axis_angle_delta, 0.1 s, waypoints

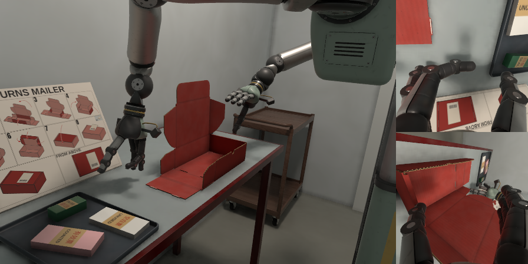R 398 -119 174, 12 83 -55, -13 56 82, 126, tips 0 -76 145, 23 74 146, 0 74 147, -23 75 147. L 549 283 64, 0 26 -97, 2 97 26, 126, tips 0 81 142, 23 11 129, 0 -74 147, -23 -66 150. Base. Camera -17 865 407, 48 -83 -28, -86 -51 6

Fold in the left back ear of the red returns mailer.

right position: 0.5 4.6 -1.3; rotation: 0.13 -0.87 0.48 4.4; thumb: 0.0 0.1 0.1; index: 0.0 0.0 0.0; middle: 0.0 0.0 0.0; ring: 0.0 0.0 0.0
left position: 2.0 -2.7 -0.4; rotation: -0.99 -0.12 -0.04 3.7; gripper: 12.6; thumb: 0.0 0.0 0.0; index: 0.0 0.0 0.0; middle: 0.0 -0.1 -0.1; ring: 0.0 0.0 0.0
base: 0.0 0.0 0.0
